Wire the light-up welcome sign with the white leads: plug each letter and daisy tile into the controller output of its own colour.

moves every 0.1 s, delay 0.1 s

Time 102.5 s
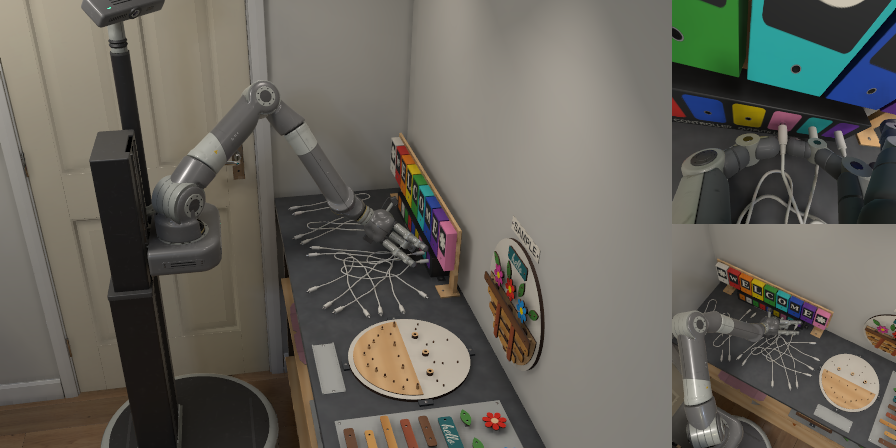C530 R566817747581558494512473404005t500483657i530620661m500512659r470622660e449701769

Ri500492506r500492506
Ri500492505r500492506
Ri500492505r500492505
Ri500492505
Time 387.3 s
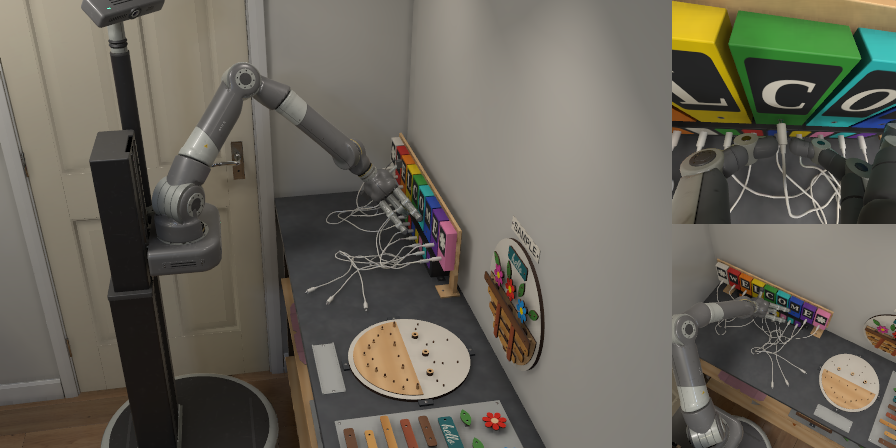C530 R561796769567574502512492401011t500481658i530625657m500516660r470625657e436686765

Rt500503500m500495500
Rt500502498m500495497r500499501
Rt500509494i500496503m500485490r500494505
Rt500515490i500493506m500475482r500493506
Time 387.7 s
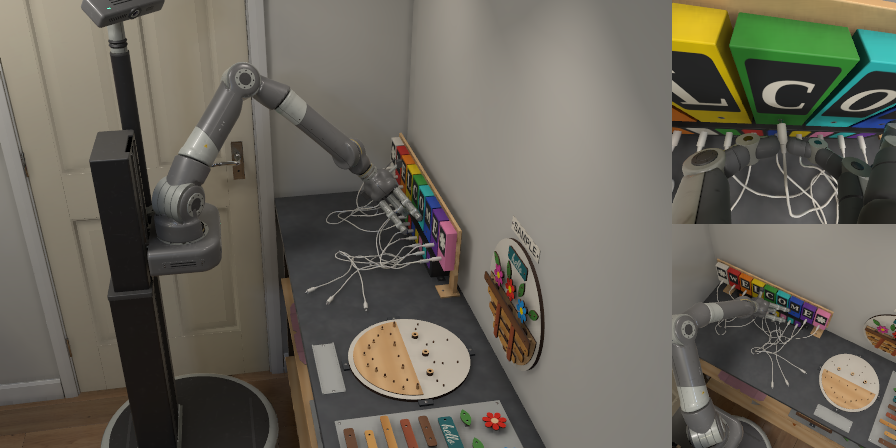C530 R561796769567574502512492401006t500483658i530624658m500512659r470623658e436686765

Rt500518488i500493506m500473480r500492506
Rt500519488i500492506m500472481r500492506
Rt500520487i500492506r500492506
Ri500492506r500492505
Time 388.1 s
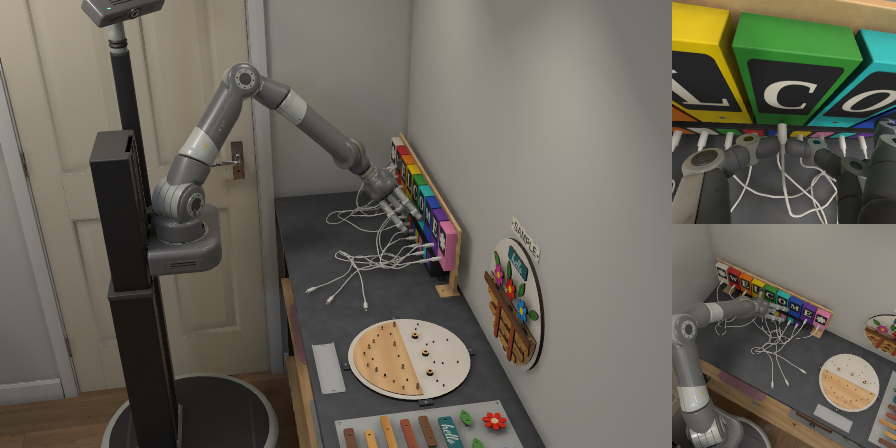C530 R561796769567574502512491401004t500483658i530614665m500511659r470613666e436685765

Ri500492505r500492505
Ri500492505r500492505
Ri500514489r500515489
Ri500517487
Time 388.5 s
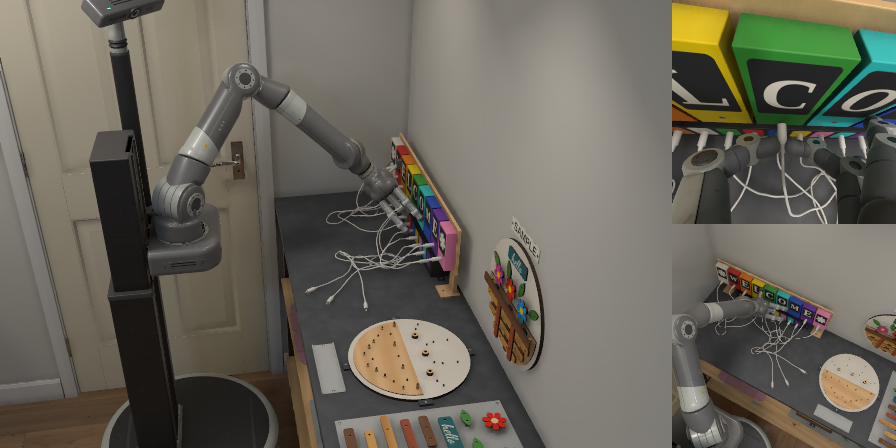C530 R561796769567574502512492401004t500483658i530608670m500511660r470606671e436685765

Ri500516487r500517487
Ri500511490r500509493
Ri500504496
Ri500501499
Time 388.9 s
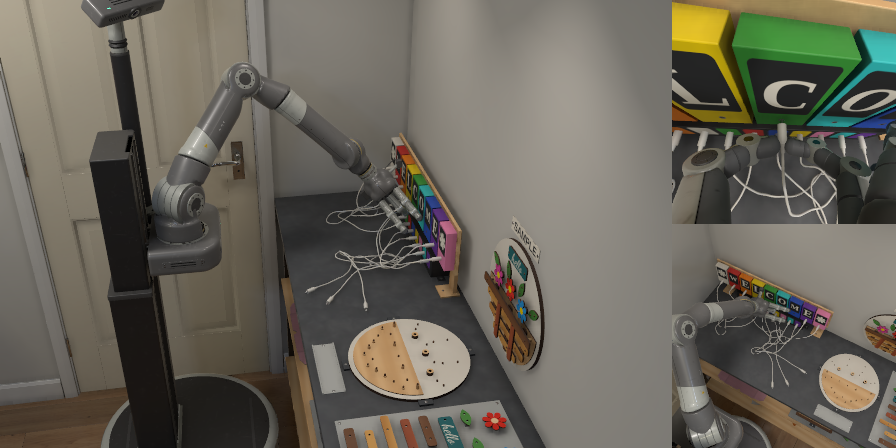C530 R561796769567574502512491401004t500483658i530628654m500511660r470626656e436685765

hold
hold
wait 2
R502502500
R503503500
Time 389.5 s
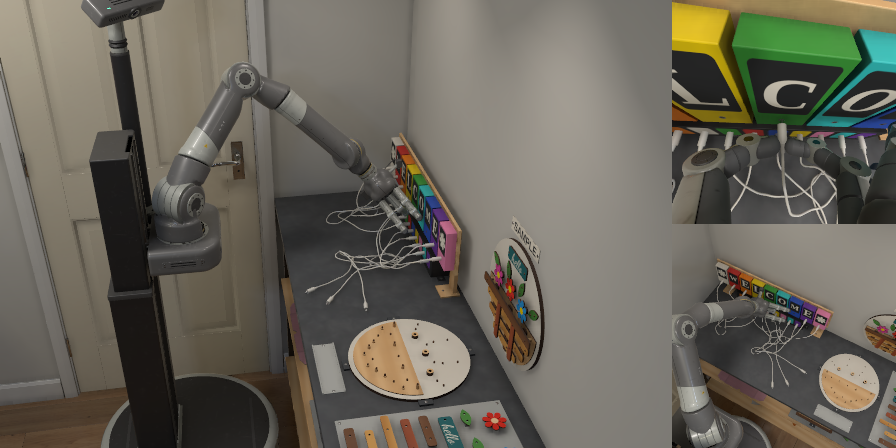C530 R561796769567574502512492401004t500483658i530627655m500511660r470625657e436685765

R505502501
R509500501
R512498501
R515497500
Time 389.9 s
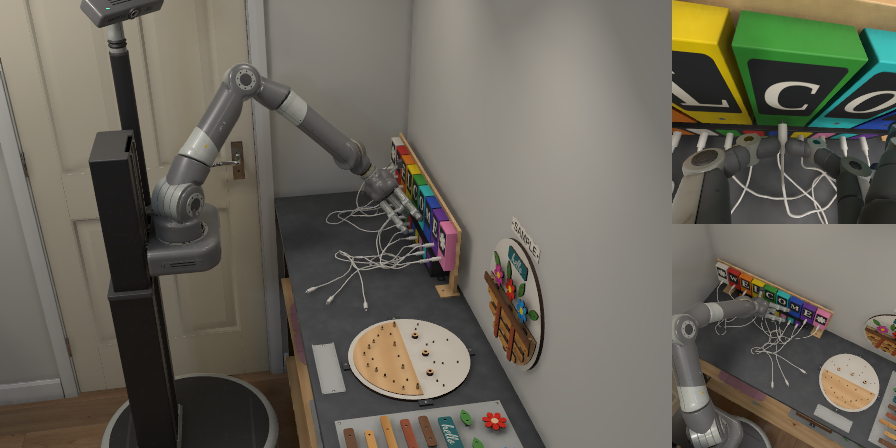C530 R562797770567574502512492401004t500484658i530627655m500511660r470624657e437686765

R513499499
R510501498
R509501499
R508501498
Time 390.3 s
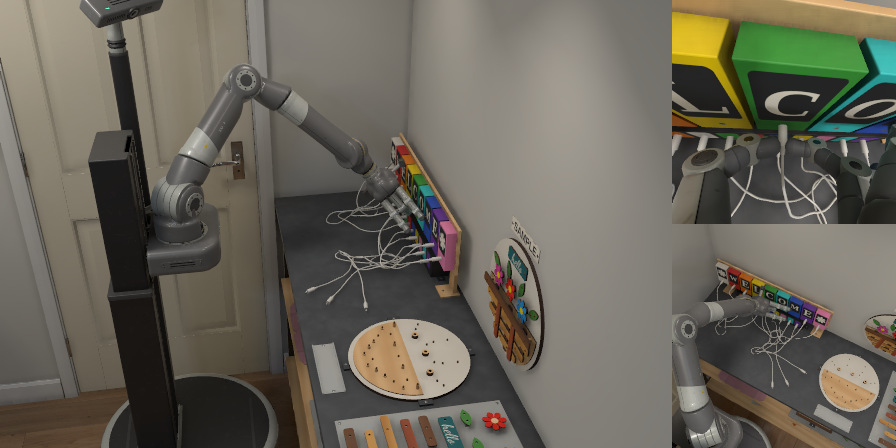C530 R563796770567575502513492401004t500484658i530627655m500511659r470624657e437687766

hold
R508501498
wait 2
R505501498t500510494m500484491r500501499
R502500498t500501500m500499500r500501500
